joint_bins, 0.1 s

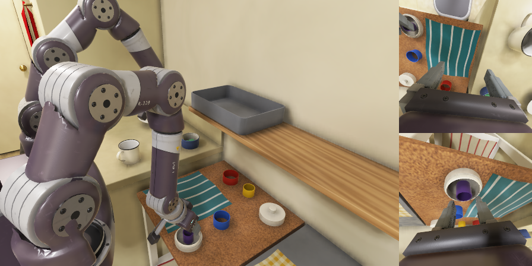R joints -24 31 57 102 0 -40 0, 367 -52 859, 45 20 -87, -40 91 0, 47. L joints 2 23 15 112 0 30 -2, 416 199 1032, 0 0 -100, 0 100 0, 94. Torso joints 799. Base. Camera 99 -534 1473, 48 75 -46, 85 -53 0

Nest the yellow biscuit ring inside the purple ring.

131 132 123 119 126 134 128 128 128 128 128 128 128 128 128 255 128 128 128 128
